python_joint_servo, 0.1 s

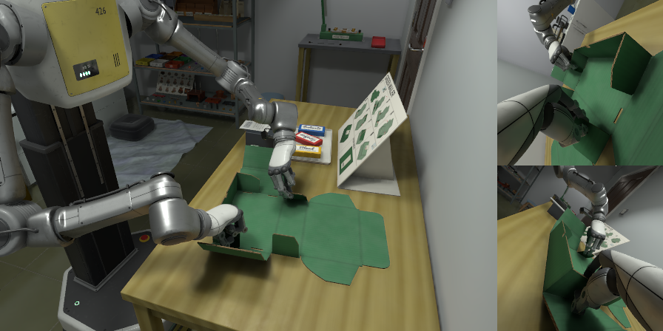R joints 15 25 -24 105 63 -60 -50, 571 -94 792, 22 26 -94, 21 93 31, 0, tips 18 42 122, 20 58 123, 7 48 68, -11 47 60. L joints 31 40 -46 102 62 -46 -54, 634 131 807, 45 -6 -89, 3 100 -5, 0, tips 18 -44 133, 27 -60 136, 8 -60 137, -12 -47 60. Torso joints 768. Base. Camera 875 -633 1403, -37 76 -54, 90 44 0
right.servo_j([0.259, 0.429, -0.427, 1.830, 1.091, -1.049, -0.866])
right.gripper.move(0.000)
right.move_thumb(0.018, 0.042, 0.122)
right.move_index(0.020, 0.058, 0.123)
right.move_middle(0.007, 0.048, 0.068)
right.move_ring(-0.011, 0.047, 0.060)
left.servo_j([0.533, 0.707, -0.801, 1.775, 1.082, -0.811, -0.947])
left.gripper.move(0.000)
left.move_thumb(0.018, -0.044, 0.133)
left.move_index(0.027, -0.060, 0.136)
left.move_middle(0.008, -0.060, 0.137)
left.move_ring(-0.012, -0.047, 0.060)
torso.move(0.768)
base.move(0.000, 0.000, 0.000)

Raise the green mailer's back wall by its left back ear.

right.servo_j([0.258, 0.423, -0.428, 1.805, 1.098, -1.038, -0.881])
right.move_thumb(0.021, 0.069, 0.108)
right.move_index(0.025, 0.034, 0.107)
right.move_ring(-0.011, 0.046, 0.061)
left.servo_j([0.611, 0.695, -0.796, 1.656, 1.288, -0.871, -0.996])
left.move_thumb(0.022, -0.077, 0.116)
left.move_index(0.020, -0.038, 0.126)
left.move_middle(0.005, -0.040, 0.125)
torso.move(0.767)
